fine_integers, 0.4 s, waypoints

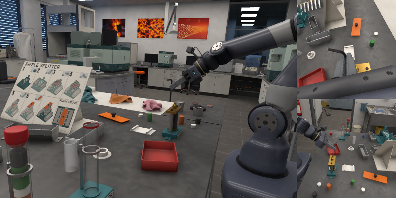R 416 -13 211, 76 15 -64, 20 -98 1, 4. Base. Camera 126 781 341, 44 -87 -22, -89 -46 5
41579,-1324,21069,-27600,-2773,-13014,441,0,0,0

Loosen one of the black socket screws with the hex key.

42524,-2474,21265,-28710,1062,-13627,44,-12,-2,-1
